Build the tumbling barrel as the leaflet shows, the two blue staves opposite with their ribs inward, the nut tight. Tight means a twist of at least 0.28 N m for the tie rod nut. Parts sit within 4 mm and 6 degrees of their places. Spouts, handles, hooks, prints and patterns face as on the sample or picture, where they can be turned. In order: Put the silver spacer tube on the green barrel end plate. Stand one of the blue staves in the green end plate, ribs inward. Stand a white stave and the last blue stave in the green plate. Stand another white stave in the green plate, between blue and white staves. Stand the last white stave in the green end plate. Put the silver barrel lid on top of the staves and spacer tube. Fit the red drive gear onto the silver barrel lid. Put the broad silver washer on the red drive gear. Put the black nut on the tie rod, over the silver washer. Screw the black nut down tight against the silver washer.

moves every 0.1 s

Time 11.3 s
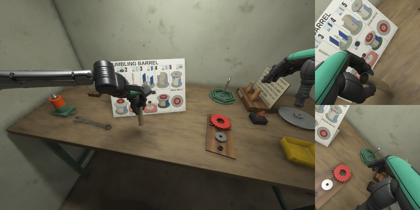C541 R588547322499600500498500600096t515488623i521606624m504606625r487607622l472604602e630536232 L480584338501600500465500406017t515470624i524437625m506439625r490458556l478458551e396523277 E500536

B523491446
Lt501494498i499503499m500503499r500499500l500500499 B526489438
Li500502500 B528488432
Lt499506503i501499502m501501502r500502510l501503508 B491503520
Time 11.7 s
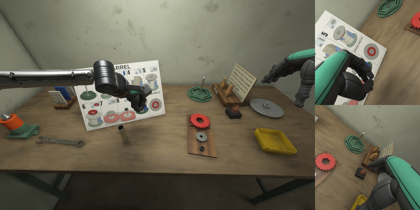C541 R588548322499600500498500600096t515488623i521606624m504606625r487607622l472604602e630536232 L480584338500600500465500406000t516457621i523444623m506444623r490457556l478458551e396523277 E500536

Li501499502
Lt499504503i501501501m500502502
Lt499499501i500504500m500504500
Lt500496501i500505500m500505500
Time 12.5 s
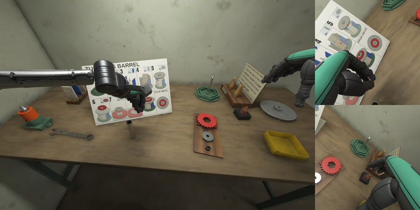C542 R588548322499600499498501600096t515488623i521606624m504606625r487607622l472604602e628536230 L479585338500600499465499406000t515459625i524449625m507449626r490460566l479461559e394523275 E500536

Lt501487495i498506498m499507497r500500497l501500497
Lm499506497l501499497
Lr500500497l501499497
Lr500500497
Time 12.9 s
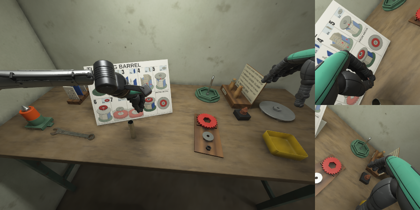C541 R588548322499600500498500600096t515488623i521606624m504606625r487607622l472604602e630536232 L480584338500600500465500406000t515457624i523450625m506451625r490460562l479460556e395523277 E500536

L500500500l500500498
Lr500499497l500500498
Lt501492497i499504498m500503498l500500498
Lt501498499i500501500m500500499r500499497l500499498
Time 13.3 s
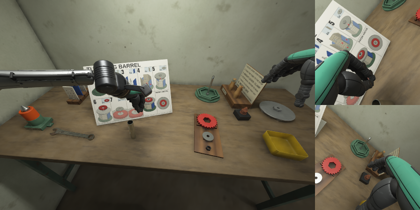C541 R588548322499600500498500600096t515488623i521606624m504606625r487607622l472604602e630536232 L480584338500600500465500406000t515457624i523450625m506451625r490459559l479460553e395523277 E500536

Lr500499499l500499499
L497501498500502500500t501499499i500500499m500499500l500499500
R500500500 L489504493500506500500t500506500i501492501m500492501r500500502l500500503
L482507488500509500500t500517501i502483501m500481502r500501506l500501503
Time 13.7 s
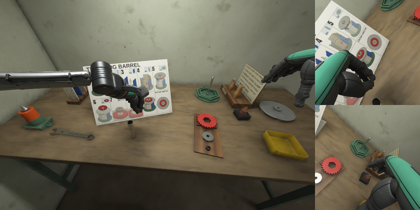C541 R588548322499600500498500600096t515488623i521606624m504606625r487607622l472604602e629536232 L478585337500600500462500408000t515459624i524448626m506447625r490458558l478459553e393524274 E500536

L480510487500510500500t500521501i501482501m500479501r500500505l501502506
L482512488500509500500i499487499m500486499r500500504
L485515491500507500500i499492499r500500502l501501504
L490514494500505500500i499496499r500500502l500500502
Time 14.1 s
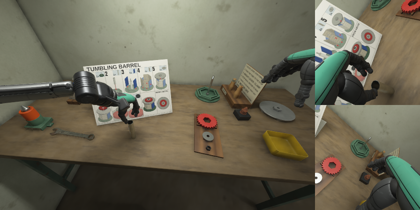C541 R588548322499600500498500600096t515488623i521606624m504606625r487607622l472604602e630536232 L470591332500600500450500413036t515479625i524429626m506428625r490459564l479461559e386528267 E500536

L495508497r500501501
Lr500501501
hold
hold
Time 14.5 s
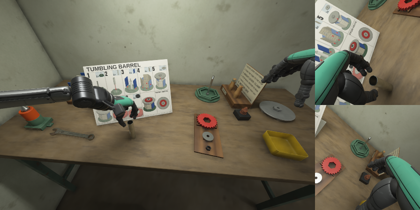C541 R588548322499600500498500600096t515488623i521606624m504606625r487607622l472604602e630536232 L469593331500600500448500415038t515480625i524427625m506427625r490460566l479461560e385529265 E500536

L502510501
L503519502499500501500
L502522502
L501518501e502503504
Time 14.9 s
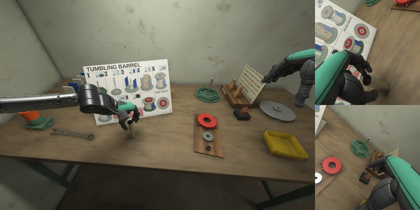C541 R588548322499600500498500600096t515488623i521606624m504606625r487607622l472604602e630536232 L470600331499600499448499415038t515480625i524427625m506427625r490460566l479461560e386531268 E500536

L500510500
hold
hold
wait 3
Lt500494500i500505500m500504500
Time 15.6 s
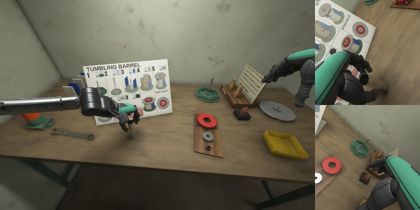C541 R588548322499600500498500600096t515488623i521606624m504606625r487607622l472604602e630536232 L470602331499600499448499415038t515480625i524427625m506427625r490460566l479461560e387531268 E500536

hold
Lt500495500i500505500m500504500
Lt500495500i500505500m500504500
Lt500496500i500505500m500504500
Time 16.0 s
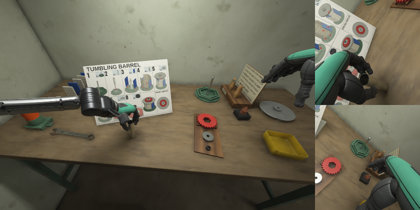C541 R588548322499600500498500600096t515488623i521606624m504606625r487607622l472604602e630536232 L470602331499600499448499415026t515474625i524433625m506432625r490460566l479461560e387531268 E500536

Lt500495500i500505500m500504500
Lt500495500i500505500m500504500
Lt500501500i500500499m500504500
Li500500499m500505500
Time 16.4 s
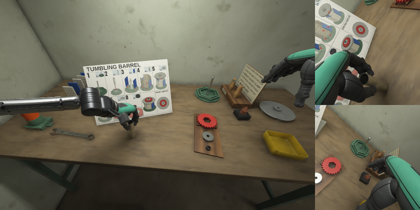C541 R588548322499600500498500600096t515488623i521606624m504606625r487607622l472604602e630536232 L470602331499600499448499415020t515471625i524437626m506436625r490460566l479461560e387531268 E500536

Lt500493498i499504499m500501499l500500499
Lt501485496i499507499m500502498r500500498l500500498
Li499506499r500500497l501500497
L500494500i499507498m500504498r500500497
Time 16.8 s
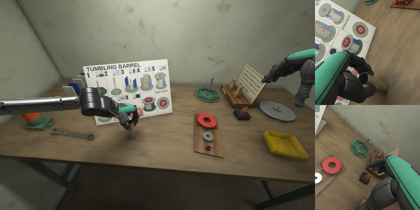C541 R588548322499600500498500600096t515488623i521606624m504606625r487607622l472604602e630536232 L470602331499600499448499415018t515470624i524437626m506436625r490460564l479461558e387531268 E500536

L500484500t501487497i499508498m500506498r500500497l501499497
L500475500r500500497
L500469499r500500497l500500498
L499469499t502485496i498509498m500506498r500500497l500500498
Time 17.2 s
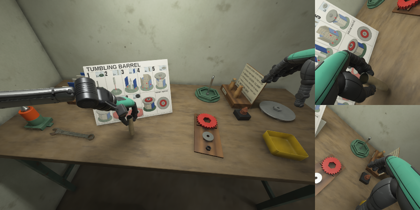C541 R588548322499600500498500600096t515488623i521606624m504606625r487607622l472604602e630536232 L470592331499600499448499415018t515470625i524438626m506437625r490460560l479460555e386528267 E500536

L500473500t502483495i498509497m500507498l500500498
L500482500t503482494i498510496m500508497r500499497l500499498e501492500
L500492500l500499498e502494499
Li498510497
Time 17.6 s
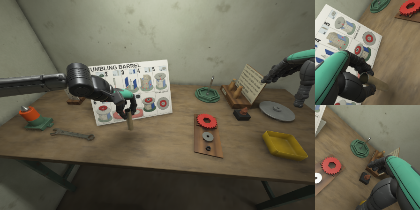C541 R588548322499600500498500600096t515488623i521606624m504606625r487607622l472604602e630536232 L470585331499600499448499415017t515469624i524438625m506437625r490459557l479460552e385525266 E500536

Lr499499499l500499499
hold
B501499497
Lr500498499 B505498488
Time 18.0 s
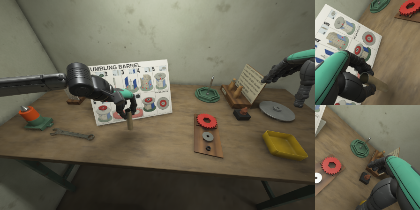C541 R588548322499600500498500600096t515488623i521606624m504606625r487607622l472604602e630536232 L470585331500600499448499415017t515469624i524438626m506437625r490458556l478459551e386525266 E500536

B510496475
B516494462
B521492451
B525490441
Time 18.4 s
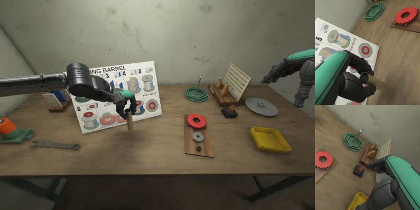C541 R588548322499600500498500600096t515488623i521606624m504606625r487607622l472604602e630536232 L470585331500600499448499415017t515469624i524438626m506437625r490457556l478459551e386525266 E500536

B528489434
B530488429
B531487426
B531487425
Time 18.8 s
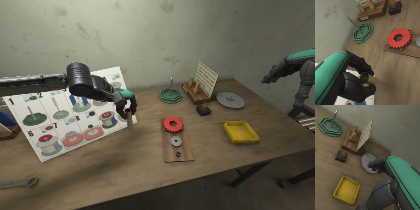C541 R588548322499600500498500600096t515488623i521606624m504606625r487607622l472604602e630536232 L470585331500600499448499415017t515469624i524438626m506437625r490457556l478459551e386525266 E500536

B530488428
B528489433
B525490440
B521491449
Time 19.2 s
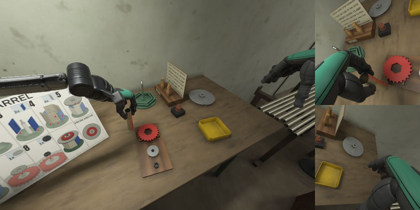C541 R588548322499600500498500600096t515488623i521606624m504606625r487607622l472604602e630536230 L470585331499600499448499415017t515469624i524438626m506437625r490457556l478459551e387525269 E500536

B516493461
B511496473
B506498486
hold
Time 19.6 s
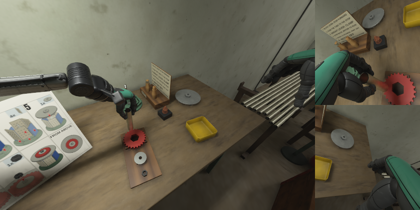C541 R588548322499600500498500600096t515488623i521606624m504606625r487607622l472604602e629536231 L469585331499600499448499415017t515469624i524438626m506437625r490457556l478459551e385525265 E500536

hold
Lt503483495i498511496
hold
hold
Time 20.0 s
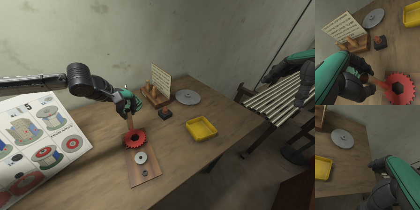C541 R588548322499600500498500600096t515488623i521606624m504606625r487607622l472604602e630536232 L470585331499600499448499415017t516469625i524438625m506437625r490457556l478459551e386525266 E500536

L498494511500499500500
L494488523
L491483533500498500500
L489479539500497500500
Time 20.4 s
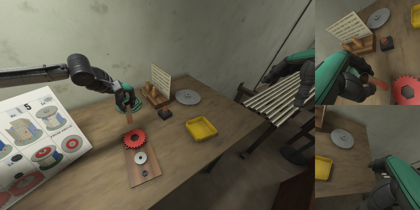C541 R588548322499600500498500600096t515488623i521606624m504606625r487607622l472604602e630536232 L468581338499600499449499414017t516470625i524438625m506437625r490457556l478459551e388524268 E500536

L489477543501497499500
L489477544501498499500e515493515
L489478544501498500500e517492516
L489477544501497500500e519493517
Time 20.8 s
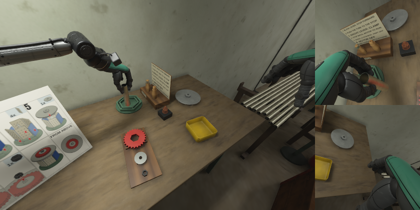C541 R588548322499600500498500600096t515488623i521606624m504606625r487607622l472604602e630536232 L462571359500600499453500412017t516470625i524438625m506437625r490457556l478459551e394521275 E500536

L489477544501497500500e522495519
L488477544501497500500e525495520
L488478544501496500500e528497521
L489479543501495499500e531497520
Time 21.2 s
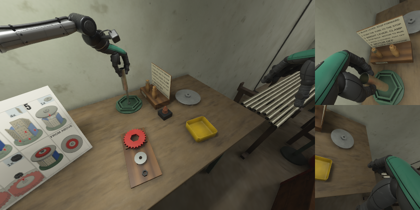C541 R588548322499600500498500600096t515488623i521606624m504606625r487607622l472604602e630536232 L457561378501600500457500410017t516470625i524438625m506437625r490457556l478459551e405520284 E500536

L490489536501492499500
L492499528502489499500
L495509516502492500500
L497516506
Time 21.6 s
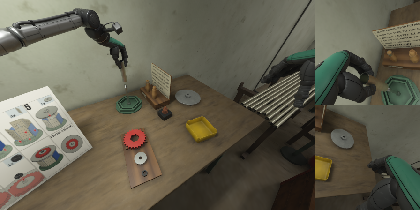C541 R588548322499600500498500600096t515488623i521606624m504606625r487607622l472604602e629536232 L453560391502600501468501405017t516470625i524438625m506437625r490457556l478459551e414520289 E500536

L498512501501499500500
hold
hold
hold
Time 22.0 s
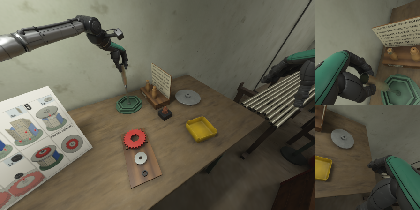C541 R588548322499600500498500600096t515488623i521606624m504606625r487607622l472604602e630536232 L453563391502600502469502405017t516470625i524438625m506437625r490457556l478459551e413522289 E500536

hold
L499504501499499500500
L498509501
L499513500t502483495i498511496m499506498
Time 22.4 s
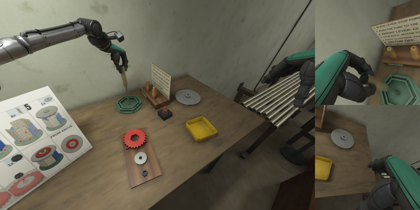C541 R588548322499600500498500600096t515488623i521606624m504606625r487607622l472604602e630536232 L452566391502600501469501405017t516470625i524438625m506437625r490457556l478459551e413523290 E500536

L500515500
L500521500
L500527499
L500532499e497510500
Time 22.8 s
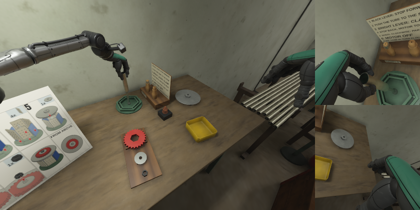C541 R588548322499600500498500600096t515488623i521606624m504606625r487607622l472604602e630536232 L453576391502600501469501405017t515470625i524438625m505437625r490457556l478459551e412526290 E500536

L499536500500500499500e499512502
L499537500e500513502
L500535500e501514502
L500527500
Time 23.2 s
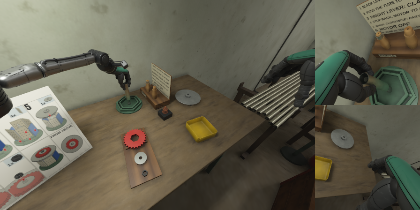C541 R588548322499600500498500600096t515488623i521606624m504606625r487607622l472604602e630536232 L452590391503600500469501405017t515470625i524438625m505437625r490457556l478459551e412532290 E500536

L500519500
L500509500
hold
hold
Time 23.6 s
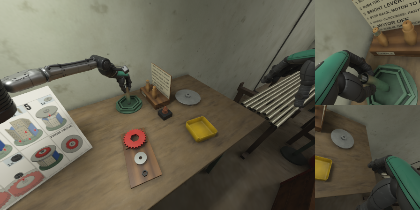C541 R588548322499600500498500600096t515488623i521606624m504606625r487607622l472604602e630536232 L452596391503600501469501405017t515470625i524438625m505437625r490457556l478459551e413534291 E500536

hold
hold
L499499499
L499498499
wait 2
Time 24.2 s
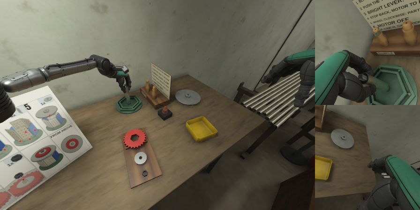C541 R588548322499600500498500600096t515488623i521606624m504606625r487607622l472604602e630536232 L452595391503600501469501405017t515470625i524438625m505437625r490457556l478459551e412534290 E500536

hold
L501500500500500501500
L501502499500500502500
L501503499
L501504500
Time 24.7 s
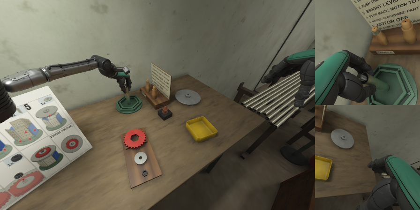C541 R588548322499600500498500600096t515488623i521606624m504606625r487607622l472604602e630536232 L452596391501600500469501405017t515470625i524438625m505437625r490457556l478459551e413534291 E500536

L500504500
L500504499
L500504499
L500504500
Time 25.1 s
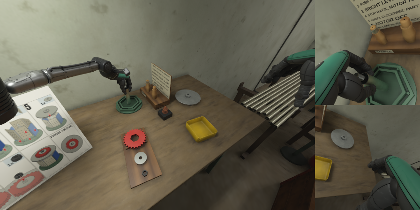C541 R588548322499600500498500600096t515488623i521606624m504606625r487607622l472604602e630536232 L453598391501600501469501405017t515470625i524438625m505437625r490457556l478459551e413535291 E500536

L500504500
L500504500t501484495i497512496
L500503500
hold
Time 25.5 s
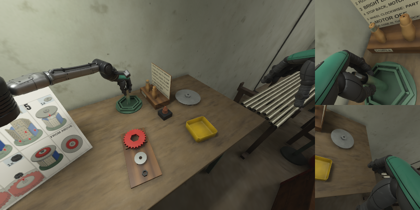C541 R588548322499600500498500600096t515488623i521606624m504606625r487607622l472604602e630536232 L452600391501600500469501405017t515470625i524438625m505437625r490457556l478459551e413536291 E500536

hold
Lt502487497i499509497m501505498
Lt501496499i500503499m500502499
Lt500501500i500499500m500499500
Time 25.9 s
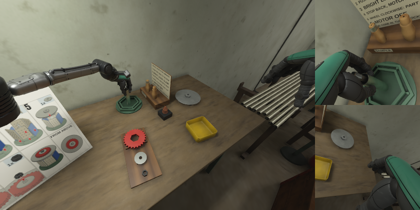C541 R588548322499600500498500600096t515488623i521606624m504606625r487607622l472604602e630536232 L452600391501600501469501405019t514471625i524438625m506437625r490457556l478459551e413536291 E500536

L500500499t500501500i499498500m499498500
Lt500501500i499498500m500498500
Lt500502500i500498500m500498500
Lt500505500i500494500m500494500r500501501l500501501
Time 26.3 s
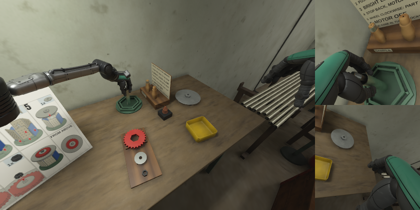C541 R588548322499600500498500600096t515488623i521606624m504606625r487607622l472604602e630536232 L453600391501600501469501405024t514473625i523435625m505434625r490457556l478459551e413536291 E500536

Lt501509500i500490500m500490500r500501502l500501504
Li500492500m501492500r500502506l500501503
Lm501496500r500501504l501501506
Lt500501499r500501507
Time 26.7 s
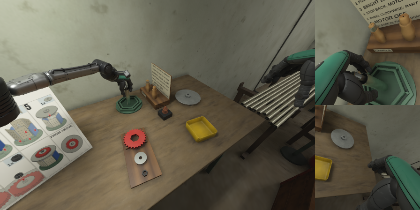C541 R588548322499600500498500600096t515488623i521606624m504606625r487607622l472604602e630536232 L453600391501600500469501405040t515481625i523426625m506425625r490459561l478460557e413536291 E500536

Lr500501505l501501504
L500497500r500501503
L500484500r500500501
L500468500r500500501
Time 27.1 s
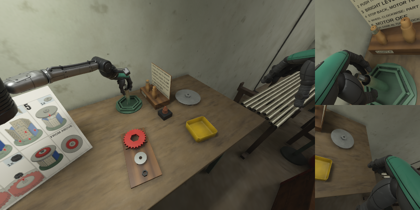C541 R588548322499600500498500600096t515488623i521606624m504606625r487607622l472604602e630536232 L453595391501600501469501405040t515481624i523426625m506425625r490460565l479461559e413535291 E500536

L499455499e498479499
L498449498500499501500e498475497
L491448495500498503500e494475493
L482453490500496505500e488475488
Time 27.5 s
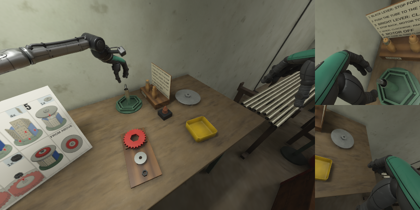C541 R588548322499600500498500600096t515488623i521606624m504606625r487607622l472604602e629536232 L451577390499600501471501404040t515481624i523426625m506425625r490460566l479461559e411525289 E500536

L471459485501494507500
L464464482501492508500
L461467481501491509500
L461467481501492510500
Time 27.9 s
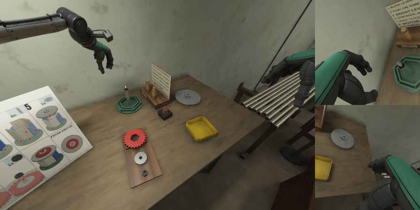C541 R588548322499600500498500600096t515488623i521606624m504606625r487607622l472604602e630536232 L434559382486599502483500401040t515481624i523426625m506425625r490460566l479461559e402516281 E500536

L462467481501492510500
L462468481501491509500
L462469482501491509500e489485482
L464470483501492509500
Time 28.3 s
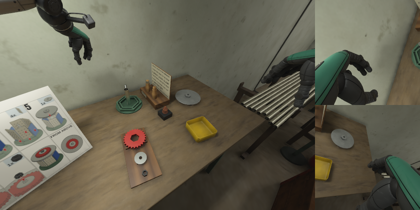C541 R588548322499600500498500600096t515488623i521606624m504606625r487607622l472604602e630536232 L419546374474596501495500400040t515481624i523426625m506425625r490460566l479461559e396511272 E500536

L471475486500494507500
L479482489500496506500
L489490495
L496497499500499501500
